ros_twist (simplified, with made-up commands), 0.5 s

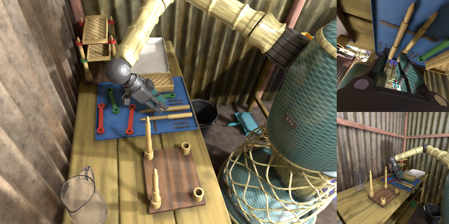R 556 -301 96, -61 14 -78, -22 -98 0, 28. Camera 792 303 766, -28 -61 -74, -93 38 4

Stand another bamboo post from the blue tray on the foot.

twist: {linear: {x: -0.008, y: -0.001, z: -0.026}, angular: {x: 0.01, y: 0.01, z: 0.00}}
gripper: {position: 0.028}
